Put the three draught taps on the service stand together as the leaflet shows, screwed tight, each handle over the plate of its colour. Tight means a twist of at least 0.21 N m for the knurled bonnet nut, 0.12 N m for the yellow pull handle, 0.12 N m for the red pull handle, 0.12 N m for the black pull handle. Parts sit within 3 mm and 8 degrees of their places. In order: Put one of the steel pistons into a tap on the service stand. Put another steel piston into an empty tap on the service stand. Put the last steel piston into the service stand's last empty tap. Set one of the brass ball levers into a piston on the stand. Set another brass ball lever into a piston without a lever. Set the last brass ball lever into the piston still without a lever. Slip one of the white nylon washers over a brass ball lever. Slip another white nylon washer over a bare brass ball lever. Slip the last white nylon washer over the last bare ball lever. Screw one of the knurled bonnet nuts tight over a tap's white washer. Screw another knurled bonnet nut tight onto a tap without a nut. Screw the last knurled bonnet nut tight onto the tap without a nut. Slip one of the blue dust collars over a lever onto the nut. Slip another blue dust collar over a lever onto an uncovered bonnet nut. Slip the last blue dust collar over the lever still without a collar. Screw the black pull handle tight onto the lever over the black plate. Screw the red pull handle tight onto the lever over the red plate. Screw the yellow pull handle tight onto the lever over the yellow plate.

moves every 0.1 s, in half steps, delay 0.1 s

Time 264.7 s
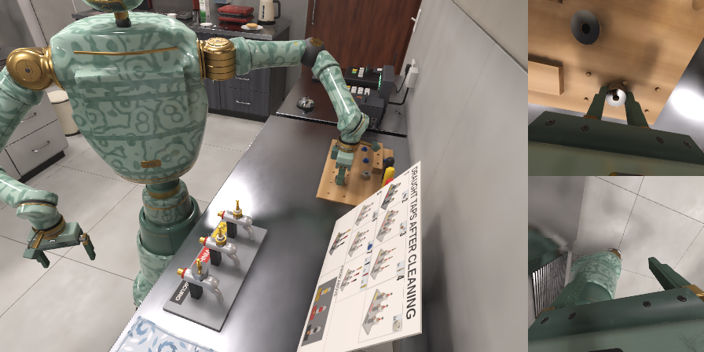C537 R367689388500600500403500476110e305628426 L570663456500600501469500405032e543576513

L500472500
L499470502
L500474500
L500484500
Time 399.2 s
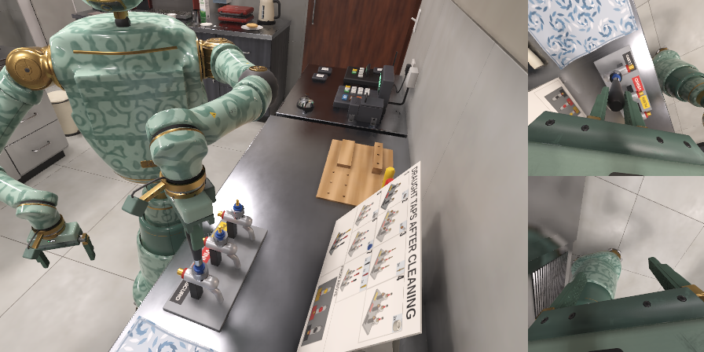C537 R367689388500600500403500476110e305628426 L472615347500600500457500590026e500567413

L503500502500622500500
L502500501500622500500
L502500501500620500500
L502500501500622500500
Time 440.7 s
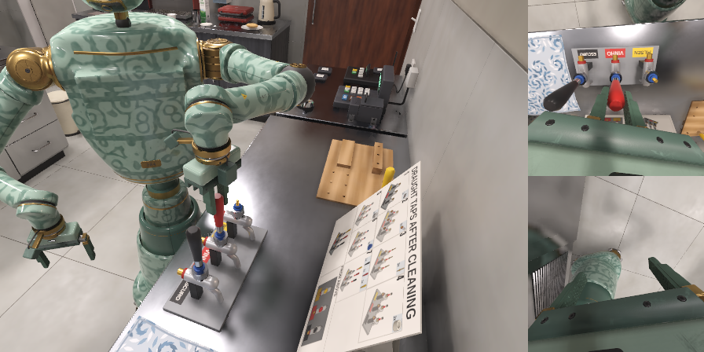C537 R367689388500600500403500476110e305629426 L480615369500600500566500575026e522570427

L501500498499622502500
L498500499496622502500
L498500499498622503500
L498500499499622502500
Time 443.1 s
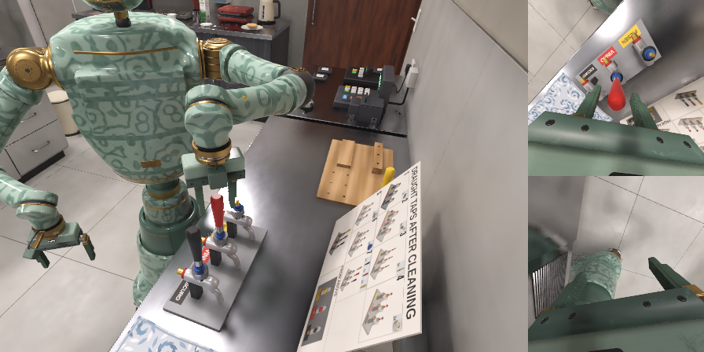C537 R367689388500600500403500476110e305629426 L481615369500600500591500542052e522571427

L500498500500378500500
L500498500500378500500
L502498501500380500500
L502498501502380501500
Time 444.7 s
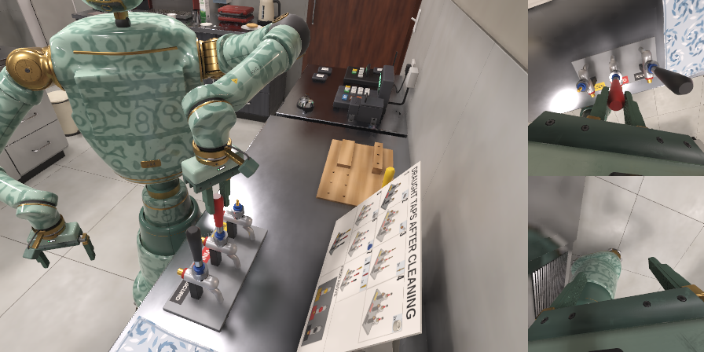C537 R367689388500600500403500476110e305629426 L480615369500600500427500431026e516544430

L500500500500508500500
L500500500500550500491
L499500502500596500500
L499500502500618500500
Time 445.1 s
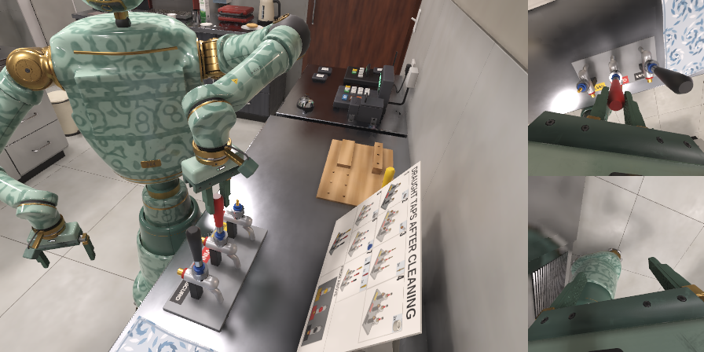C537 R367689388500600500403500476110e305629426 L480615369500600500413500451026e518547429

L499500502499622502500
L500500500499622502500
L499500502499622502500
L501500503499622502500
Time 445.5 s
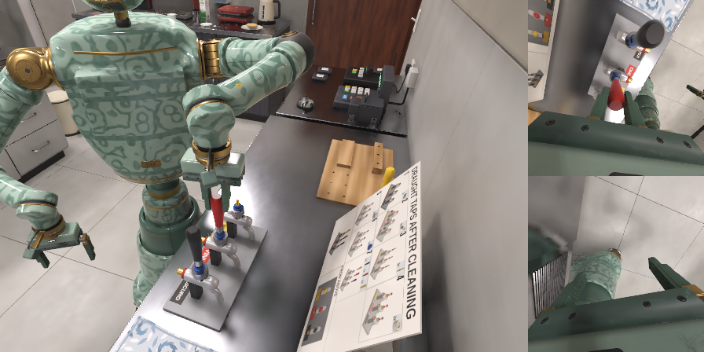C537 R367689388500600500403500476110e305629426 L480615369500600500407500538026e521556429

L502500501499622502500
L502500501499622502500
L502500501499620502500
L500500500500620500500
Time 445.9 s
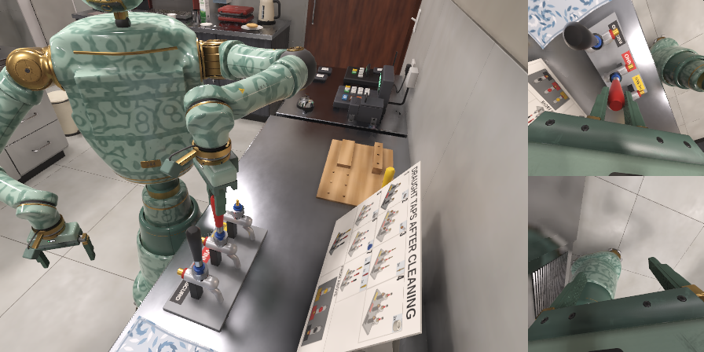C537 R367689388500600500403500476110e305629426 L480615369500600500472500596026e522564428

L502500501500622500500
L502500501499622502500
L502500501499622502500
L500500500499622502500
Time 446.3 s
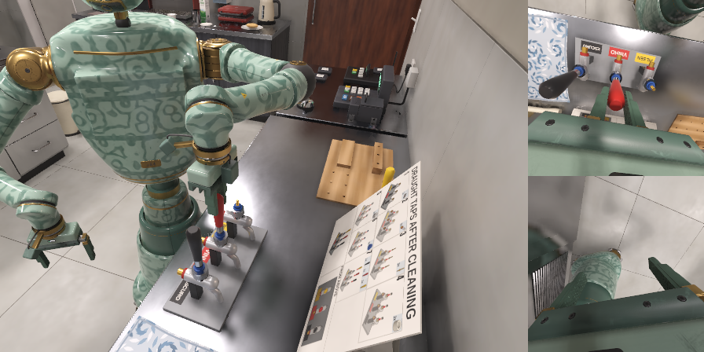C537 R367689388500600500403500476110e305629426 L481615369500600500557500582026e522571427

L500500500497622501500
L500500500497622501500
L500500500499622502500
L500500500499622502500
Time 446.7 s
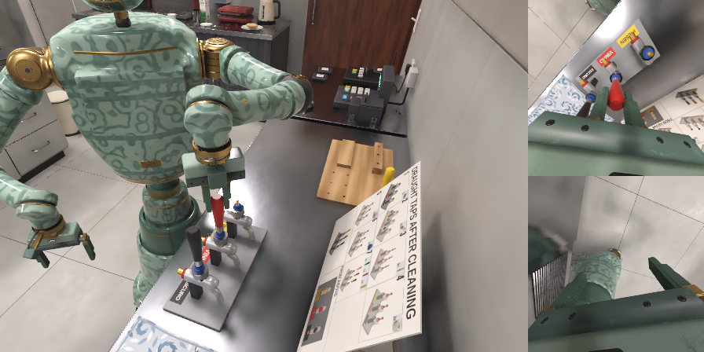C537 R367689388500600500403500476110e305629426 L481615369500600500598500517026e521576426

L500500500499622502500
L498500499499622502500e494524499
L498500499499614502500
L498500499499572502500
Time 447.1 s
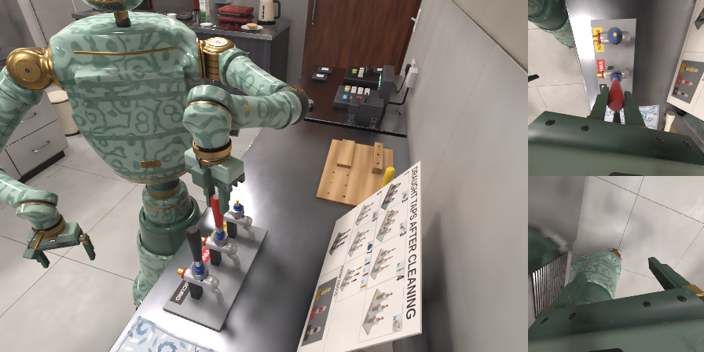C537 R367689388500600500403500476110e305629426 L481615369500600500575500434026e520582425

L497500501499526502500
hold
hold
L500500500501500503514
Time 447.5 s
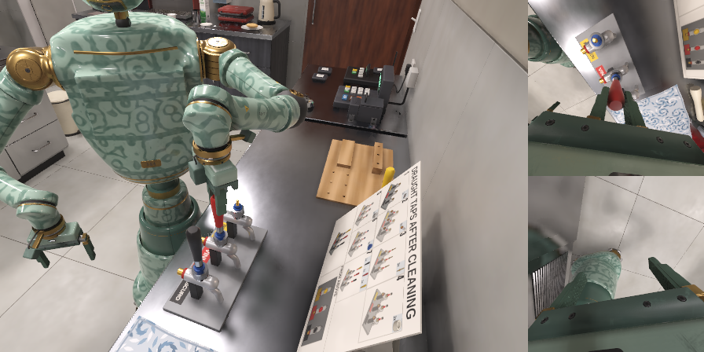C537 R367689388500600500403500476110e305629426 L481615369500600500550500413026e519584425

L499500502501500503512
hold
hold
L500498500500492500514
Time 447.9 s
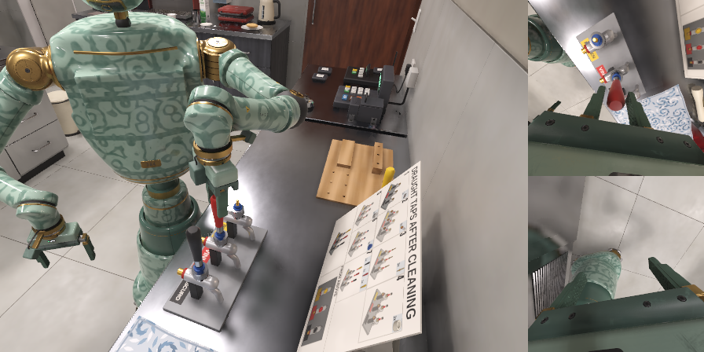C537 R367689388500600500403500476110e305629426 L481615369499600500550500413038e519585425

L500498500501450498500
L500498500501404498500
L500498500500382500500
L499498502500378500500
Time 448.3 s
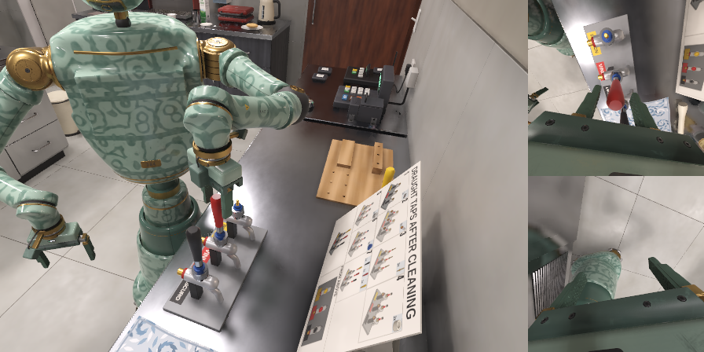C537 R367689388500600500403500476110e305629426 L481615369500600500584500445052e521579426

L500498500500378500500
L500498500500380500500
L499500502500380500500
L499498502500378500500
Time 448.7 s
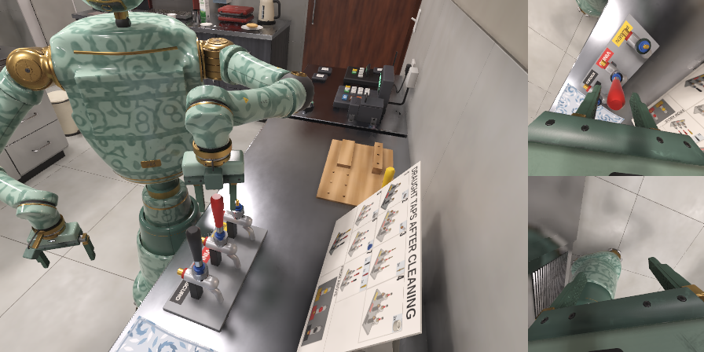C537 R367689388500600500403500476110e305629426 L481615369500600500598500521052e522573427

L502498501502378501500
L502498501502378501500
L500500500502378501500
L499498502500378500500
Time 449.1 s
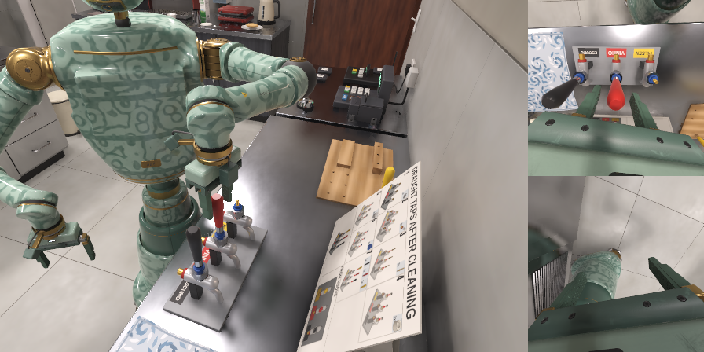C537 R367689388500600500403500476110e305629426 L481615369499600500534500594052e522564428

L499498502501378498500
L500498500502380501500
L500498500502380501500
L500498500500378500500
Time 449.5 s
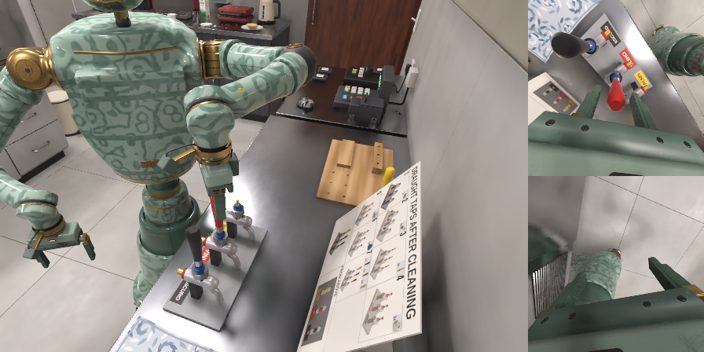C537 R367689388500600500403500476110e305629426 L481615369499600500448500586052e521556429

L499498502500378500500
L499500502500378500500
L501500503502380501500
L502498501502380501500
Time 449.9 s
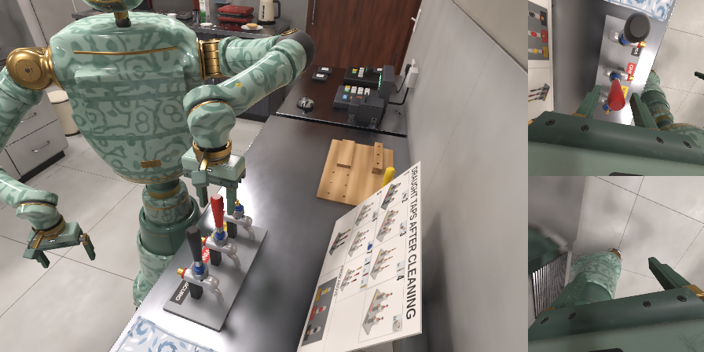C537 R367689388500600500403500476110e305629426 L480615369500600500401500512052e519549429

L500498500500378500500
L500498500500386500467e487478499
L499498502500430500500
L502498501500474500500
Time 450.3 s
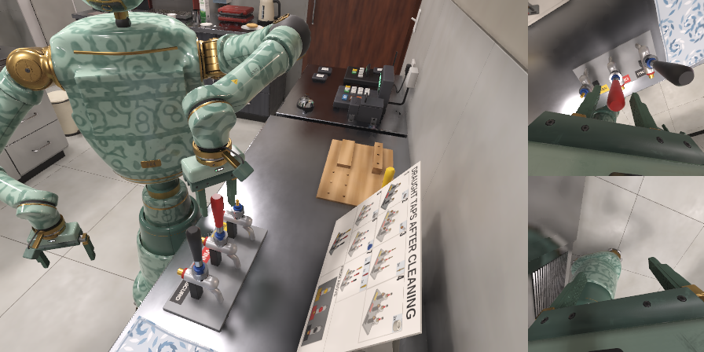C537 R367689388500600500403500476110e305629426 L480615369500600500420500440052e517544430

hold
L500500500500508500500
L499500502500550500491
L499500502500596500500
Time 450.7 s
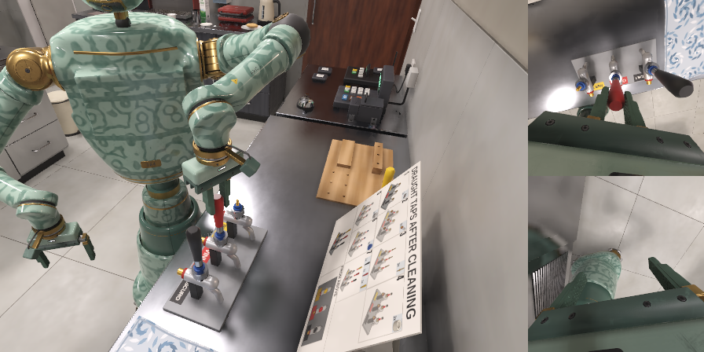C537 R367689388500600500403500476110e305629426 L480615369500600500423500436026e517545430

L499500502500618500500
L499500502500622500500
L501500503500622500500
L502500501499622502500
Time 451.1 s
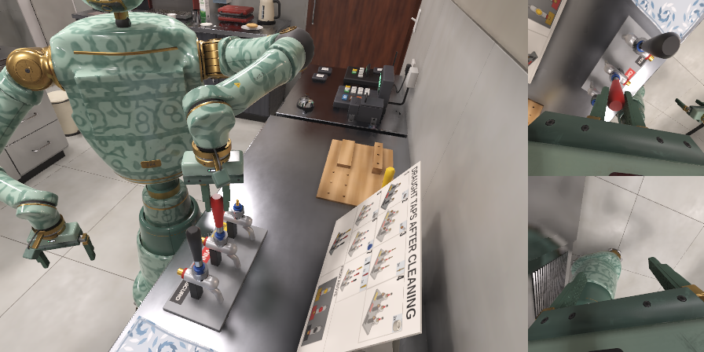C537 R367689388500600500403500476110e305629426 L480615369500600500400500505026e520552429

L502500501499622502500
L500500500500622500500
L502500501500620500500
L502500501499620502500
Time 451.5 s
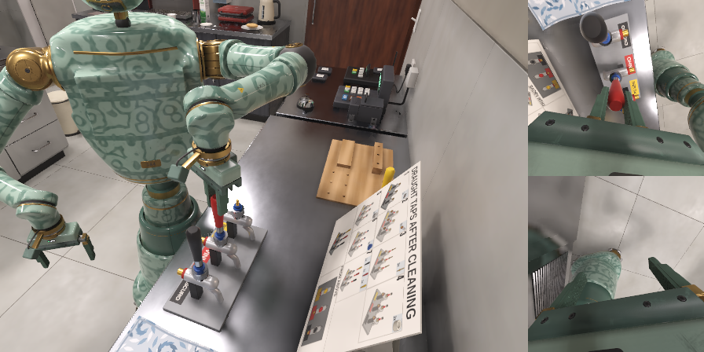C537 R367689388500600500403500476110e305629426 L480615369500600500451500587026e522562428

L502498501499622502500
L502498501499622502500
L502498501499622502500
L500498500499622502500
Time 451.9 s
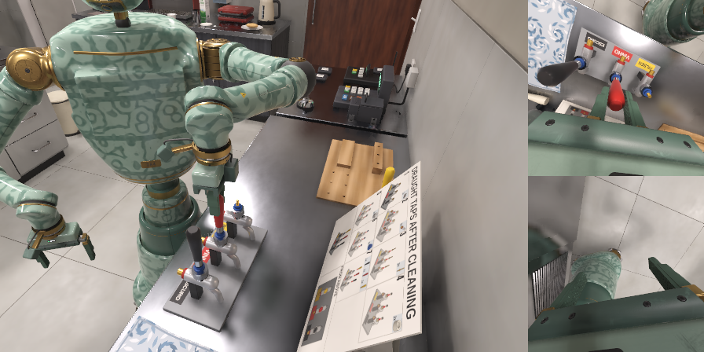C537 R367689388500600500403500476110e305629426 L481615369500600500527500596026e522567427

L500498500499622502500
L500498500499622502500
L500498500499622502500
L500498500499622502500
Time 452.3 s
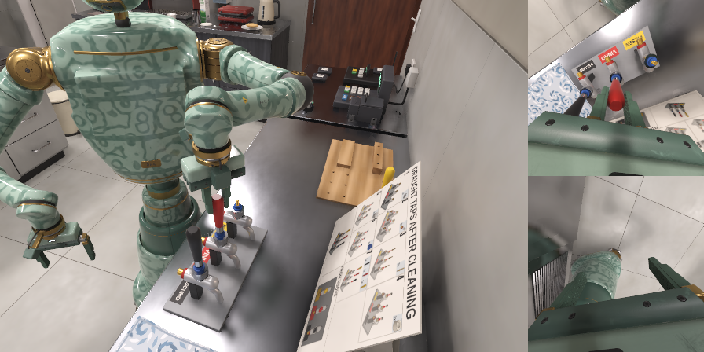C537 R367689388500600500403500476110e305629426 L481615369500600501596500528026e521576426

L500498500498622503500
L500498500498622503500
L498498499499622502500e492524498
L498498499499614502500
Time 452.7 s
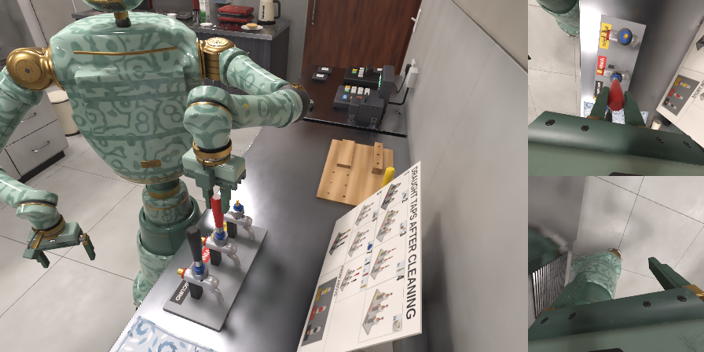C537 R367689388500600500403500476110e305628426 L481615369500600500582500443026e520583425

L499498502499572502500
L499498502499526502500
hold
hold
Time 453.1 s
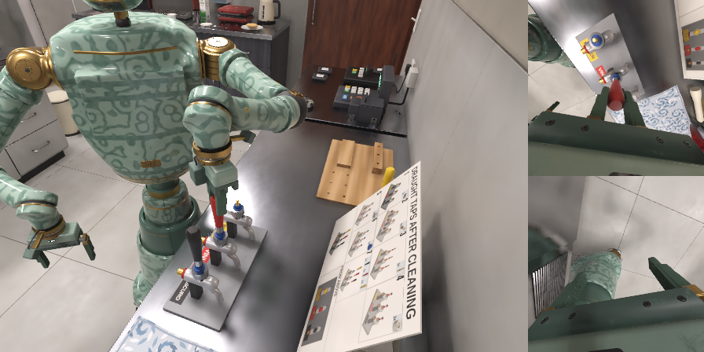C537 R367689388500600500403500476110e305628426 L481615369500600500550500414026e519585425

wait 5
L499498502502500501514
L499498502502500501512
hold
hold
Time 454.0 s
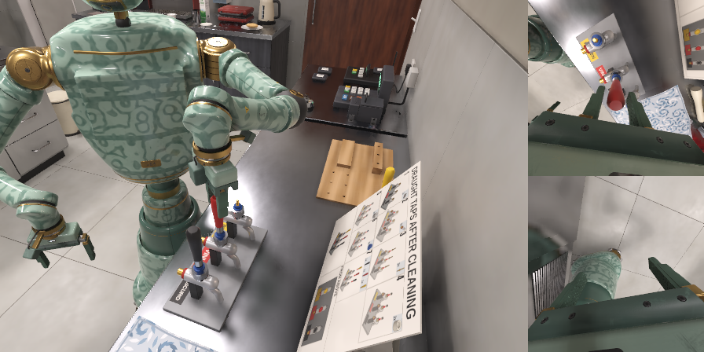C537 R367689388500600500403500476110e305628426 L481615369500600500550500414038e519585425

L499498502499474502514
L499498502500426500500
L500500500501392498500
L500500500500382500500
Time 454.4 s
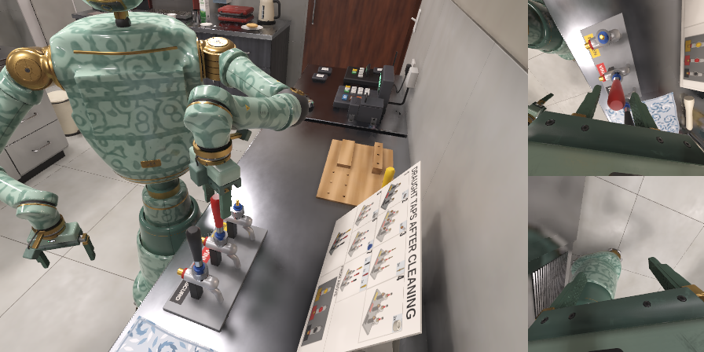C537 R367689388500600500403500476110e305628426 L481615369500600500569500428052e520582426

L500498500500380500500
L502498501500380500500
L499498502500380500500
L499498502500382500500
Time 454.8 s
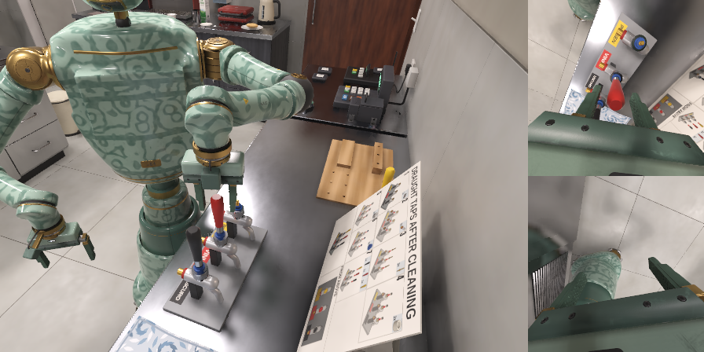C537 R367689388500600500403500476110e305628426 L481615369500600500598500519052e522572427

L500498500502380501500
L502498501502380501500
L502500501500380500500
L499500502500380500500
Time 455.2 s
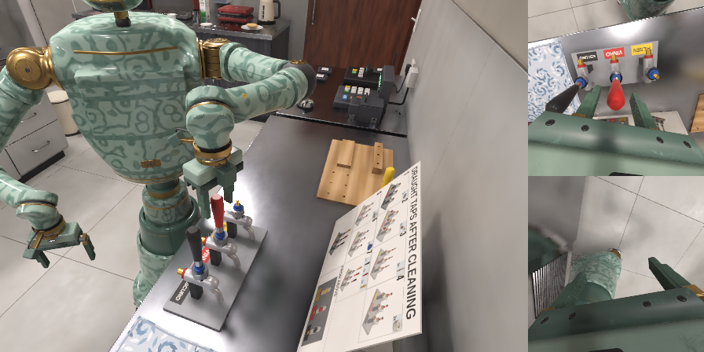C537 R367689388500600500403500476110e305628426 L481615369499600500557500582052e522567428

L499498502500380500500
L500498500502382501500
L500498500502382501500
L500498500502380501500
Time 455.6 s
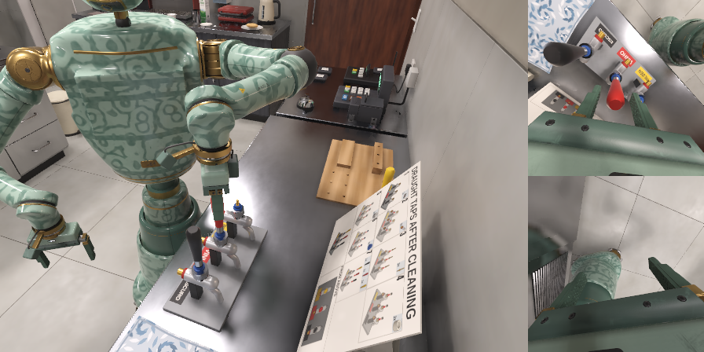C537 R367689388500600500403500476110e305628426 L481615369499600500463500593052e522558429

L499498502500380500500
L499498502501380498500
L499498502502380501500
L500500500500380500500
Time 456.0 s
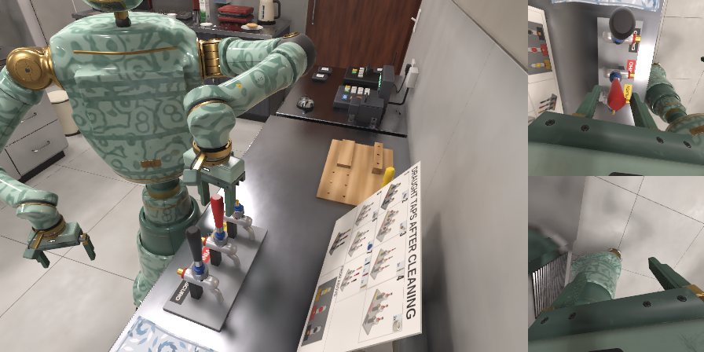C537 R367689388500600500403500476110e305628426 L480615369500600500404500529052e519551429

L502500501500382500500
L501498503500382500500
L500498500500380500500e489478503
L500498500500380500500e496494500
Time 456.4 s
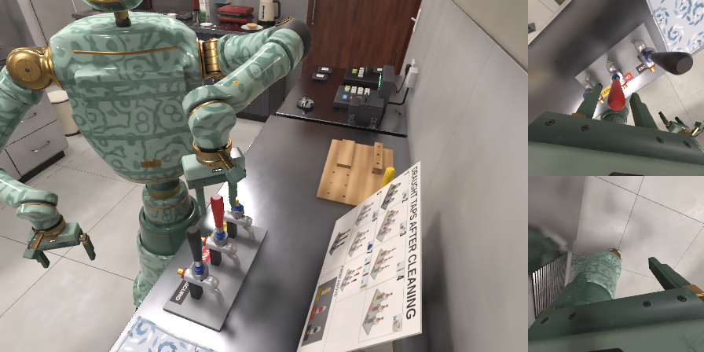C537 R367689388500600500403500476110e305628426 L481615369500600500411500454052e517545430

L500500500500380500500e500500500
L500500500499382502500
L499500502499406502500e493486503
L499498502500454500500
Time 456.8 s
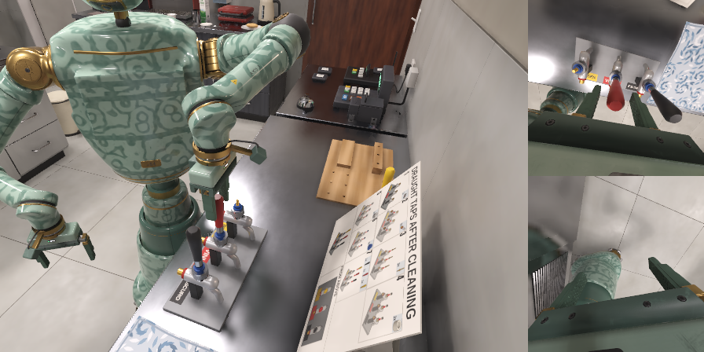C537 R367689388500600500403500476110e305628426 L481616369500600500479500402052e516543430

L499498502500488500500
L502498501
hold
L500500500500500500467
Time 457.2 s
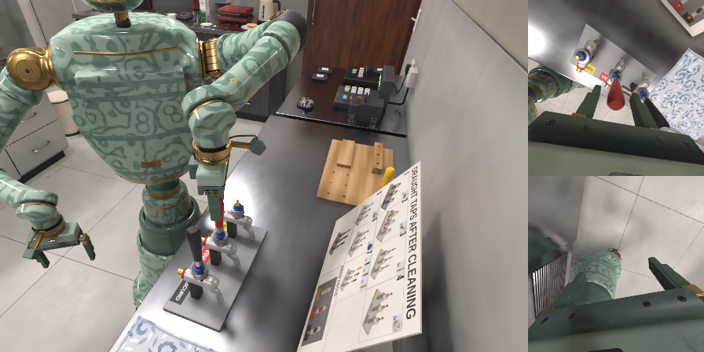C537 R367689388500600500403500476110e305629426 L481615369500600500500500400052e516542430

hold
hold
hold
hold
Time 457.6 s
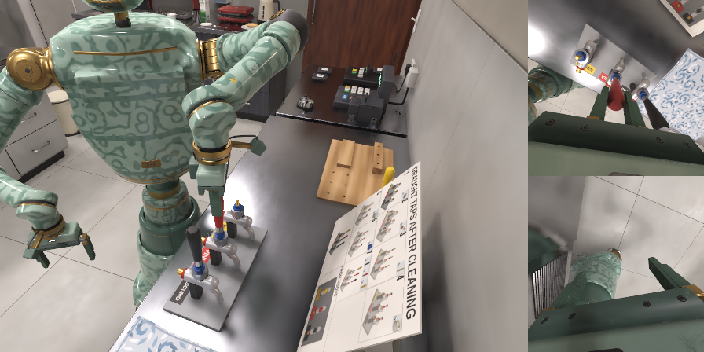C537 R367689388500600500403500476110e305629426 L480615369500600500500500400026e515542430

L499498502500502500491
L499498502500528500500
L499498502500574500500
L499498502500606500500
L499498502500618500500
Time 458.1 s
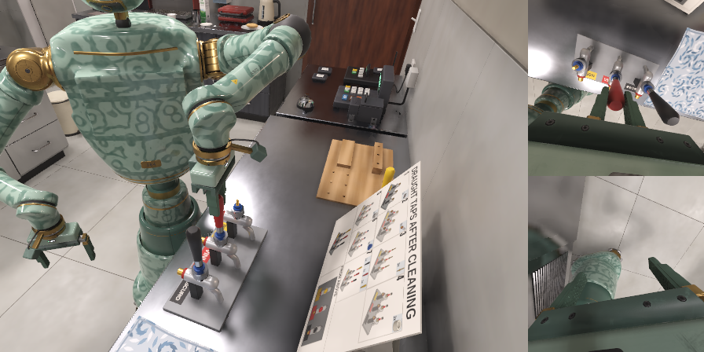C537 R367689388500600500403500476110e305629426 L480615369500600499465499406026e517545430

L499498502500620500500
L499498502500620500500
L501498503500620500500
L501498503500620500500
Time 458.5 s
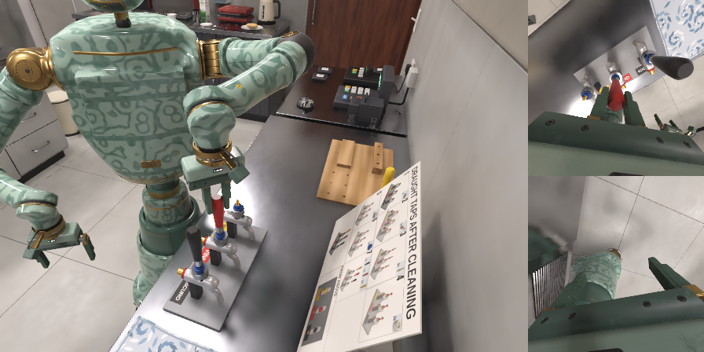C537 R367689388500600500403500476110e305629426 L481615369499600500402499478026e521555429

L501498503500620500500
L501498503500620500500
L501498503500620500500
L501498503499620502500
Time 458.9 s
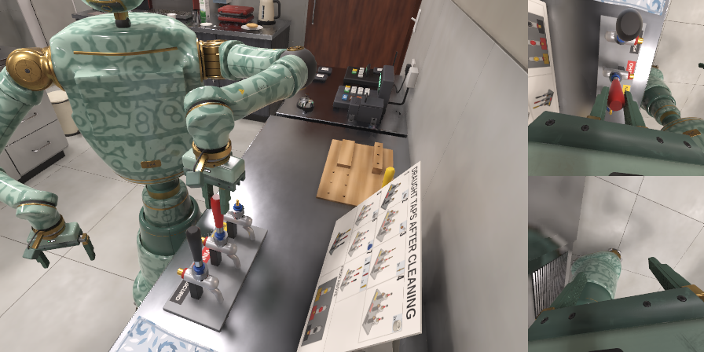C537 R367689388500600500403500476110e305629426 L480615369500600500421500562026e522562428

L501498503499620502500
L501498503499620502500
L501498503499620502500
L501498503499620502500
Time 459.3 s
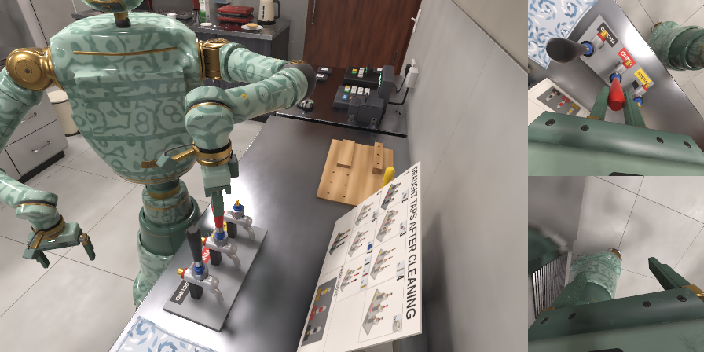C537 R367689388500600500403500476110e305629426 L481615369500600500498500600026e522569427

L501498503498620499500
L501498503497620501500
L502498501499620502500
L500498500499620502500
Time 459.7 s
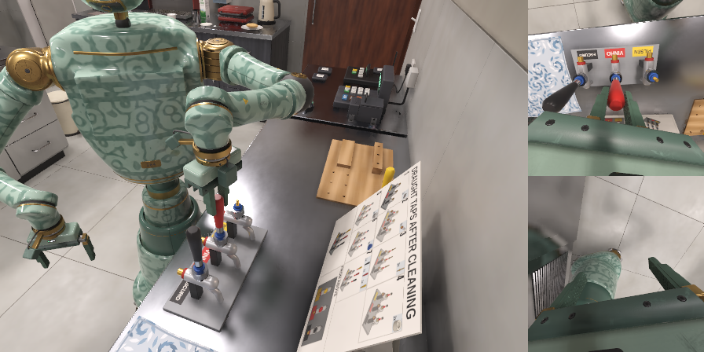C537 R367689388500600500403500476110e305629426 L481615369500600501576500565026e521576426

L499498502497620501500
L499498502499620502500
L500498500499620502500
L499498502498620503500e497514501
